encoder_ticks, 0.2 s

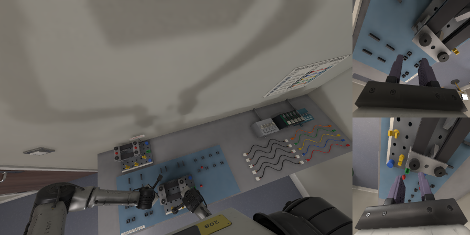R joints -42 -3 -30 116 -21 -80 88, 90 -56 184, 0 0 -100, 88 47 0, 32. L joints 46 34 -126 118 23 -67 -128, 163 150 179, 0 0 -100, -88 -48 0, 36. Torso joints 743. Base. Camera 218 -19 1011, 41 -13 -90, -30 -95 0
1572,2019,1711,3366,1804,1142,3044,32,2577,2434,610,3389,2306,1284,586,36,743,0,0,2048

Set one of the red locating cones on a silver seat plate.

1592,2094,1724,3352,1871,1168,2964,32,2574,2539,609,3413,2275,1331,627,36,743,0,0,2048
